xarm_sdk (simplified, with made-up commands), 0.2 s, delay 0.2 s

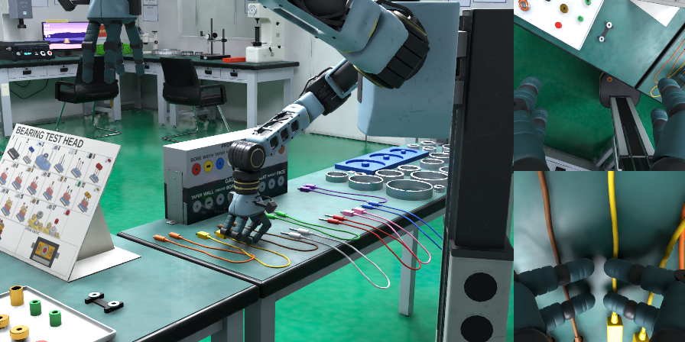R 389 -190 -6, 0 0 -100, 53 85 0, 7, tips 19 -12 109, 19 12 108, -19 11 109, -19 -12 109. L 522 227 442, 0 0 -100, 0 -100 0, 112, tips 19 66 131, 19 -66 131, -19 -66 131, -19 66 131. Base. Camera 69 1251 538, 19 -95 -24, -98 -20 0
right.set_servo_cartesian([388.7, -190.3, -6.3, 180.0, 0.1, 148.1])
right.set_gripper_position(53)
right.move_thumb(18.6, -11.6, 108.9)
right.move_index(18.6, 11.6, 108.5)
right.move_middle(-18.6, 11.3, 108.6)
right.move_ring(-18.6, -12.0, 109.1)
left.set_servo_cartesian([521.9, 227.2, 442.3, 180.0, 0.2, 0.1])
left.set_gripper_position(850)
left.move_thumb(18.6, 66.1, 131.0)
left.move_index(18.6, -66.1, 131.0)
left.move_middle(-18.6, -66.1, 131.0)
left.move_ring(-18.6, 66.1, 131.0)
base.move(0.0, 0.0, 0.0)

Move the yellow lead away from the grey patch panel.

right.set_servo_cartesian([308.3, -146.5, -6.8, 180.0, 0.2, 150.3])
right.set_gripper_position(62)
right.move_thumb(18.6, -11.8, 109.0)
right.move_index(18.6, 12.6, 109.4)
right.move_middle(-18.6, 11.8, 109.0)
right.move_ring(-18.6, -12.3, 109.3)
left.set_servo_cartesian([522.0, 227.1, 442.2, 180.0, 0.1, 0.1])
base.move(-0.1, 0.0, 0.0)
